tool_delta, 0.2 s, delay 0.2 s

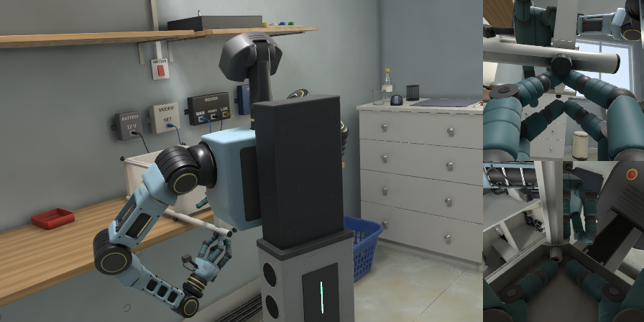R -104 509 1349, -19 68 -71, 54 68 50, 112, tips 19 -92 115, 19 92 115, -19 10 130, -19 -14 132. L -102 561 1317, 55 -64 53, 64 -8 -76, 0, tips 18 6 128, 19 -7 129, -19 -5 129, -19 7 129. Base. Camera 1346, -2 23 97, 100 8 0

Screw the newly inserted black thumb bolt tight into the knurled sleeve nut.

R501502493500500500500t500500500i500499501m500501500r500518492 L501501496500500500530t501518504i500483502m500484502r500515502
